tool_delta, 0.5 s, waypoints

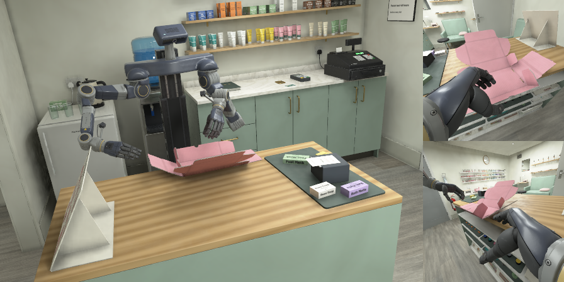R -435 633 1590, 72 61 33, 61 -34 -72, 96, tips 15 -10 124, 21 102 125, 4 104 125, -13 105 122, -27 102 104. L -76 582 1645, -52 83 -23, -23 12 96, 55, tips 15 -12 125, 21 -82 125, 4 -82 125, -12 -83 122, -28 -85 109. Base. Camera 1555, -3 35 93, 100 8 0

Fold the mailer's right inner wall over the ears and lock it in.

R500500500t500500500i500502499m500500500r500500500l500501500 L481503525501502494495t500498500i500502501m500503500r500503500l500502500 B500500500
